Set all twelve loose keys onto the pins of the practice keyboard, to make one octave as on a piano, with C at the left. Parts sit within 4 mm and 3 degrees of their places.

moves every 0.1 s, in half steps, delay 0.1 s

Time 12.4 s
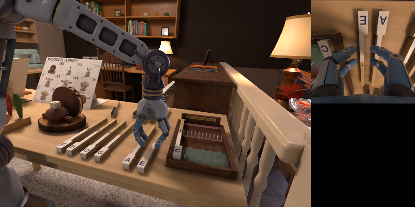C518 R496577374500600500404500527033t518476647i518524647m482525646r482476647e410479354

R500500500
hold
R500506500t500504500i500496500m500497500r500503500
R501520497t500505500i500495500m500496500r500505500
R501530497t500505500i500495500m500496500
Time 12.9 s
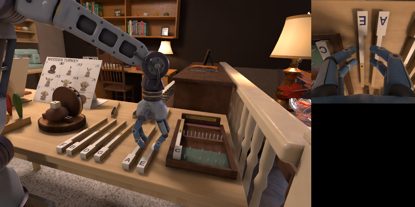C518 R496578374500600500404500527029t518478647i518523647m482523646r482477647e410479354

R499532498t500505500i500495500m500496500r500505500
R499526498t500505500i500495500m500496500r500505500
R500520500t500505500i500495500m500496500r500505500
R500512500t500505500i500495500m500496500r500505500
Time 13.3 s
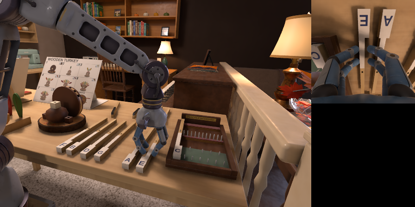C518 R496583373500600500404500527016t518484647i518517647m482519646r482483647e412479354

Rt500505500i500495500m500496500r500505500
Rt500505500i500495500m500496500r500505500
Rt500500499i500500499m500496501r500500499
Rt500499499m500496500r500499499
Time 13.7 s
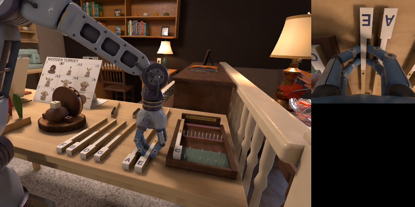C518 R496584373500600500404500527011t518488647i518514648m482514647r482487647e413480354

Rt500503499i500496498m500499499r500503499
Rt500508498i500490497m500494497r500510497
Rt500512496i500484495m500488495r500516494
Rt500513495i500481493m500484493r500518493
R500490500i500481492
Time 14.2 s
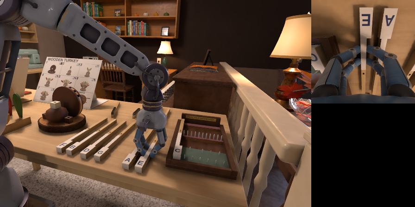C518 R496585373500600500404500527008t518489647i518514647m482513646r482488646e413480354

R500474500r500516493
R503448501
R510422501501498502500m500483492
R531410504
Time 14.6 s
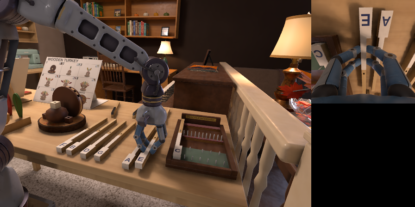C518 R496579373500600500404500527008t518489647i518513647m482513646r482489646e411479354

R560420510500498500500
R587446514500498500500
R604474515500496500500
R609496517
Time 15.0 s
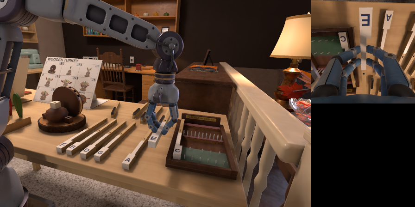C518 R507563375500600500403500525008t518489647i518513647m482513646r482489646e416481355

R609510517500498500500
R591518514500498500500
R563528510
R534524505
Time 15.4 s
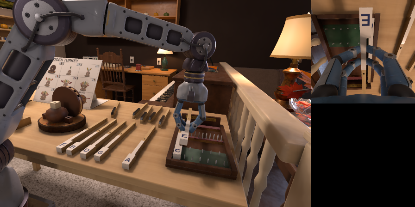C518 R528564378499600500403499523008t518489647i518513647m482513646r482489646e436492359

R515514502
hold
hold
hold
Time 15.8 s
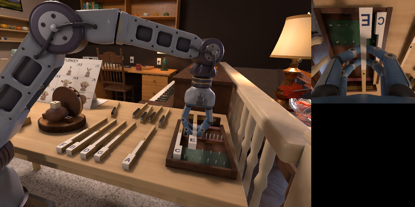C518 R533568379499600500403500523008t518489647i518513647m482513646r482489646e441495360

R503510498
R507520496501500497500
R507524496
R503518498
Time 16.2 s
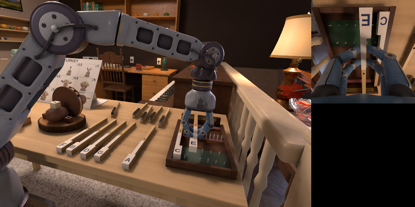C518 R534570378500600500403500523008t518489647i518513647m482513646r482489646e441495360

R500518500
R500518500
R500522500
R500524500
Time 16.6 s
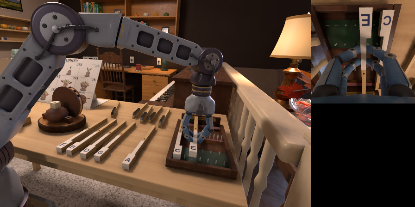C518 R534574378501600500403501523008t518489647i518513647m482513646r482489646e442496360

R500520500
R500516500
hold
hold
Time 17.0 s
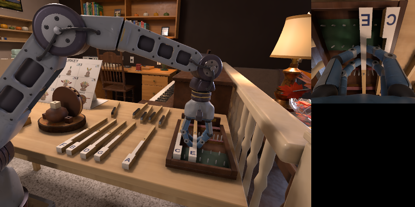C518 R534578378501600500403501523008t518489647i518513647m482513646r482489646e442496360

hold
R500502500t500510496i500486495m500487495r500511496
Rt500503499i500495499m500496499r500504499
Rt500499500i500501500m500501500r500499500
hold
Ri500501500m500501500
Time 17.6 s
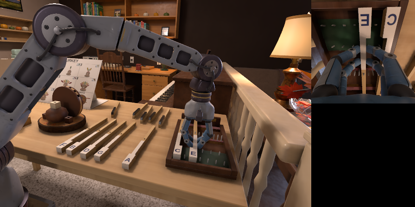C518 R534578378501600500403501523010t518487647i518513647m482514647r482487647e442496360

Rt500500499i500502500r500500499
Rt500498499i500504500m500503499r500498499
Rt500494500i500507501m500505500r500495500
Rt500495500i500507501
Rt500497500i500508501m500502500r500497500
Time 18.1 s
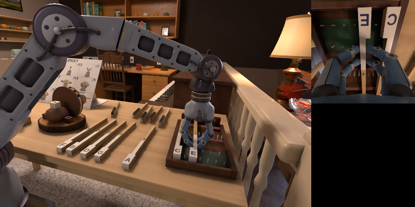C518 R534578378501600500403501523014t518484647i518514646m482517646r482485646e442496360

Rt500500499i500508501m500499500r500499500
Rt500501500i500508502
Ri500508502
R498502501i500509502
Ri500509503
R498498501t500498500i500512503m500502500r500498500
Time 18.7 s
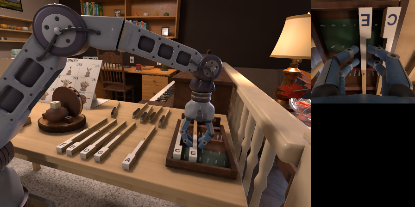C518 R534578378501600500403501523018t518482647i518517645m482517646r482482646e442496360

R498480501t500494500i500517503m500506500r500495500
R491458501i500512501r500495500
R466442502500502500500i500499499r500496500
R438446506i500494499
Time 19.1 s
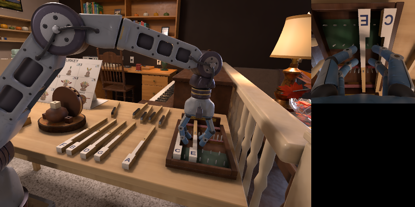C518 R533574378501600500403501523037t518478647i518530648m482522646r482478646e441495360

R414462509
R400482510501502502500
R393496510501504502500i500498500
R393500510498504501500
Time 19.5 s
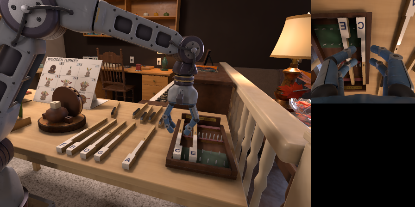C518 R517566380501600500403501524033t518477647i518525647m482523646r482476646e426486358

R393500510498504501500
R393500510501504502500
R393500510501504502500
R393500510
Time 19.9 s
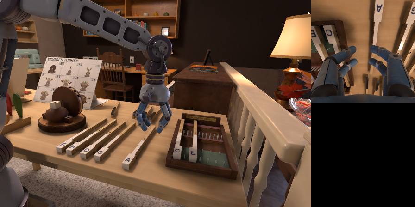C518 R495566382501600500404501527031t518477647i518524647m482523646r482476646e407478355

R393502510498504501500
R396506511
R405522510501502502500
R418538509501502502500
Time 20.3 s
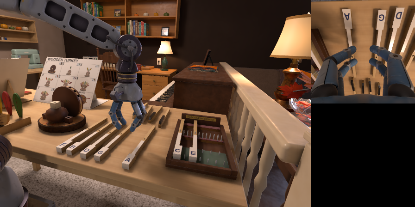C518 R473567384501600499404501530031t518477647i518524647m482523646r482476646e389474351

R446546503
R473542503
R491526501
R498510501
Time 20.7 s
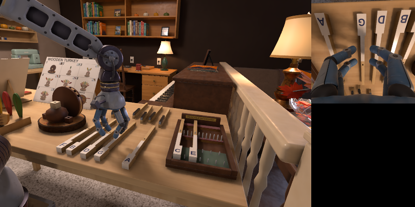C518 R461575385500600500405500530031t518477647i518524647m482523646r482476646e382474348

hold
hold
R500512500t500502500i500498500m500499500r500501500
R501526502t500506500i500495500m500496500r500505500
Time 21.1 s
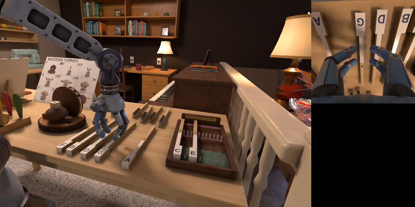C518 R461576385500600500405500530031t518477647i518524647m482523646r482476646e382474349

R501534502i500495500
R500530500t500506500i500495500m500496500r500505500
R500522500t500506500i500495500m500496500r500505500
R500516500t500506500i500495500m500496500r500505500
